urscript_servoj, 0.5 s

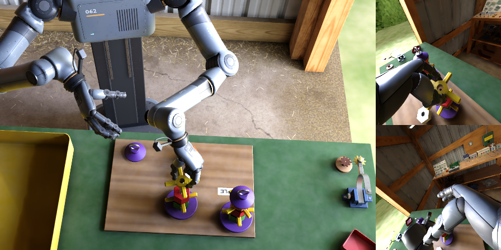R joints 48 53 -14 116 -117 66 -86, 551 -19 493, 20 87 -45, 96 -26 -7, 96, tips 17 -13 122, 29 106 123, 6 107 125, -18 107 121. L joints 43 36 -42 100 20 -96 112, 664 152 225, 26 -28 -92, -55 -83 10, 21, tips 16 -20 124, 26 -69 125, 6 -45 64, -13 -42 57. Torso joints 781. Camera 1337 1 1750, -49 11 -86, 17 99 3
servoj([0.8305, 0.9215, -0.2469, 2.0262, -2.0434, 1.1515, -1.4952]) # right
rq_move(0) # right
set_thumb([0.017, -0.013, 0.122]) # right
set_index([0.029, 0.106, 0.123]) # right
set_middle([0.006, 0.107, 0.125]) # right
set_ring([-0.018, 0.107, 0.121]) # right
servoj([0.7532, 0.6292, -0.7250, 1.7485, 0.3523, -1.6784, 1.9529]) # left
rq_move(200) # left
set_thumb([0.016, -0.020, 0.124]) # left
set_index([0.026, -0.069, 0.125]) # left
set_middle([0.006, -0.045, 0.064]) # left
set_ring([-0.013, -0.042, 0.057]) # left
set_torso([0.781])

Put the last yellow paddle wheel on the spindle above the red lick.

servoj([0.8322, 0.9207, -0.2482, 2.0271, -2.0448, 1.1529, -1.4930]) # right
servoj([0.7160, 0.6301, -0.7677, 1.7203, 0.3221, -1.6090, 1.9833]) # left
rq_move(242) # left
set_thumb([0.018, -0.031, 0.122]) # left
set_index([0.025, -0.058, 0.122]) # left
set_ring([-0.013, -0.041, 0.057]) # left
